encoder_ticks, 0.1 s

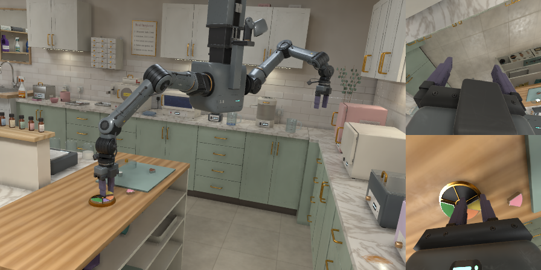R joints 118 66 123 79 33 23 107, 70 -753 915, -2 4 -100, -19 98 4, 32. L joints -7 134 5 107 -70 40 120, 400 473 1279, 0 0 -100, 0 -100 0, 94. Torso joints 609. Base. Camera 1268 -1430 1506, -67 70 -23, 71 70 8
3387,2800,3447,2945,2422,2309,3261,32,1963,3576,2109,3271,1257,2502,3415,94,609,0,0,2048

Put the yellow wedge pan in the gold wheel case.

3393,2794,3440,2968,2421,2270,3259,1,1963,3576,2109,3270,1257,2502,3415,94,609,0,0,2048
